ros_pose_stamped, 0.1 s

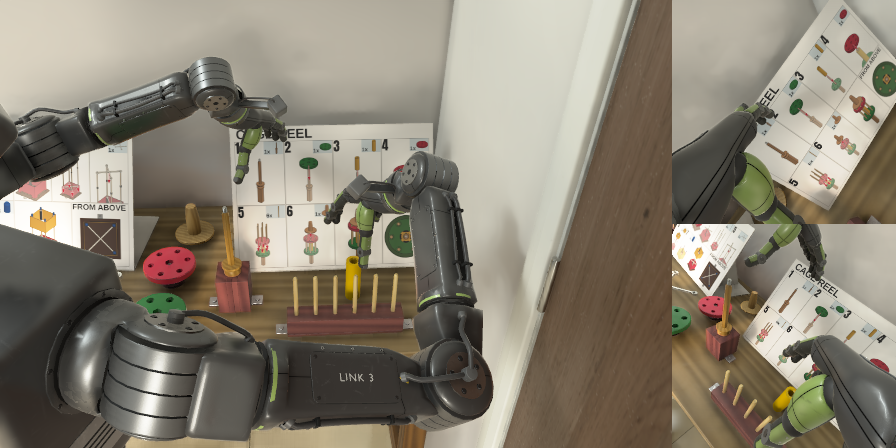R 511 -229 211, -13 24 -96, 67 74 9, 96, tips 15 -12 123, 24 105 124, 6 106 125, -10 40 66, -21 39 60. L 597 -23 264, 0 0 -100, -100 0 0, 96, tips 15 36 106, 21 -130 107, 4 -130 108, -13 -130 105, -30 -124 85. Base. Camera -232 -503 836, 74 30 -60, 38 -93 1
right_pose: {position: {x: 0.5111, y: -0.2294, z: 0.2114}, orientation: {x: -0.353, y: -0.925, z: -0.090, w: 0.106}}
right_gripper: {position: 0.0960}
right_thumb: {thumb_x: 0.0151, thumb_y: -0.0123, thumb_z: 0.1230}
right_index: {index_x: 0.0239, index_y: 0.1054, index_z: 0.1244}
right_middle: {middle_x: 0.0059, middle_y: 0.1063, middle_z: 0.1253}
right_ring: {ring_x: -0.0096, ring_y: 0.0401, ring_z: 0.0659}
right_little: {little_x: -0.0210, little_y: 0.0388, little_z: 0.0601}
left_pose: {position: {x: 0.5969, y: -0.0231, z: 0.2639}, orientation: {x: -0.707, y: 0.707, z: 0.002, w: 0.000}}
left_gripper: {position: 0.0960}
left_thumb: {thumb_x: 0.0153, thumb_y: 0.0362, thumb_z: 0.1061}
left_index: {index_x: 0.0211, index_y: -0.1297, index_z: 0.1071}
left_middle: {middle_x: 0.0039, middle_y: -0.1300, middle_z: 0.1084}
left_ring: {ring_x: -0.0127, ring_y: -0.1304, ring_z: 0.1048}
left_little: {little_x: -0.0303, little_y: -0.1239, little_z: 0.0848}
base: {forward: 0.0000, left: 0.0000, turn_left: 0.000}

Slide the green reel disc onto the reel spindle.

right_pose: {position: {x: 0.5319, y: -0.2150, z: 0.1978}, orientation: {x: -0.329, y: -0.937, z: -0.078, w: 0.089}}
right_thumb: {thumb_x: 0.0149, thumb_y: -0.0120, thumb_z: 0.1231}
right_index: {index_x: 0.0236, index_y: 0.1055, index_z: 0.1243}
right_middle: {middle_x: 0.0054, middle_y: 0.1063, middle_z: 0.1253}
right_ring: {ring_x: -0.0099, ring_y: 0.0401, ring_z: 0.0656}
right_little: {little_x: -0.0207, little_y: 0.0388, little_z: 0.0599}
left_pose: {position: {x: 0.5971, y: -0.0231, z: 0.2642}, orientation: {x: -0.707, y: 0.707, z: 0.001, w: 0.000}}
left_thumb: {thumb_x: 0.0148, thumb_y: 0.0367, thumb_z: 0.1069}
left_index: {index_x: 0.0211, index_y: -0.1296, index_z: 0.1065}
left_middle: {middle_x: 0.0039, middle_y: -0.1303, middle_z: 0.1077}
left_ring: {ring_x: -0.0126, ring_y: -0.1306, ring_z: 0.1047}
left_little: {little_x: -0.0305, little_y: -0.1252, little_z: 0.0830}
base: {forward: -0.0001, left: -0.0001, turn_left: 0.000}
